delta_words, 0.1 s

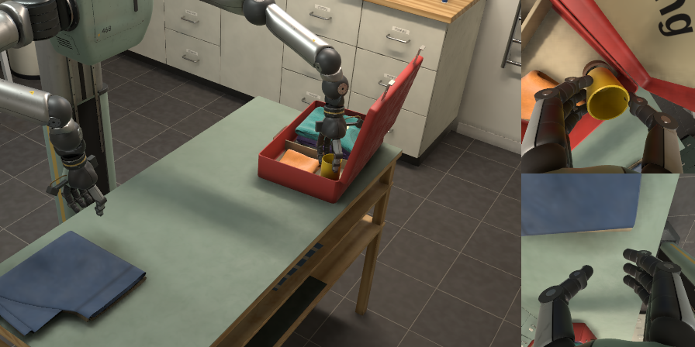R -400 1080 1351, 13 99 7, -82 7 56, 45, tips 0 -32 145, 23 30 146, 0 31 146, -23 31 147. L 261 1082 1601, 4 97 -24, 20 -24 -95, 55, tips 0 34 145, 23 -30 146, 0 -38 147, -23 -31 146. Base. Camera 1190, 3 58 82, 100 -5 0

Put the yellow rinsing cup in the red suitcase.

R right 0 open 1t500500500i500500500m500499500r500499500 L right 1 down 3 away 1 tipaway 0 close 15t500489498i500502500m500514498r500504499 B500500500
